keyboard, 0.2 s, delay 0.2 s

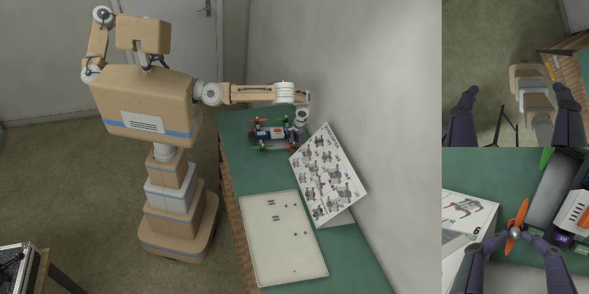R 387 1213 1092, 0 100 0, -36 0 93, 18, tips 0 -18 147, 0 16 147. L -371 1013 1457, 0 100 0, 97 0 -24, 126, tips 0 75 146, 0 -74 147. Base. Camera 1293, -1 75 66, 100 1 0

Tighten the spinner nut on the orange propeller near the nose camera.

R> a3 r24 s3 z34 thumb 0 -19 0 index 0 20 0
